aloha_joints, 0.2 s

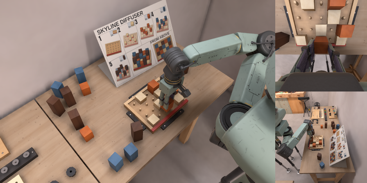R joints 70 110 -61 138 -55 93 -110, 495 38 969, 0 0 -100, 8 -100 0, 39. Torso joints 617. Base. Camera 168 457 1749, 46 -36 -81, -62 -79 0
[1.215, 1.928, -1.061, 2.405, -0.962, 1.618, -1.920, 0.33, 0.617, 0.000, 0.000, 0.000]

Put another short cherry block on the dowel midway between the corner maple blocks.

[1.217, 1.924, -1.067, 2.416, -0.969, 1.612, -1.916, 0.25, 0.617, 0.000, 0.000, 0.000]
